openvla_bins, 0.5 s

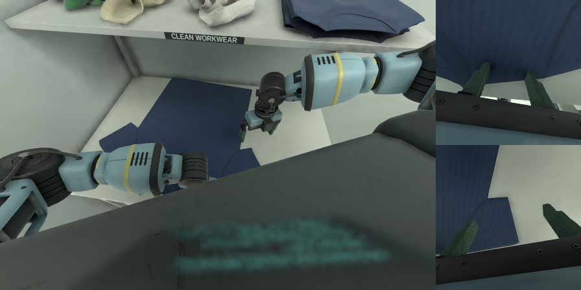R 149 -39 604, 0 54 84, 95 -25 16, 110. L -59 173 571, 0 53 85, 97 20 -13, 60. Base. Head -17 57. Camera 1394, 0 -54 -84

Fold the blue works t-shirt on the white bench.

128 128 128 128 128 128 255 128 131 133 128 128 128 139 128 128 128 128 128
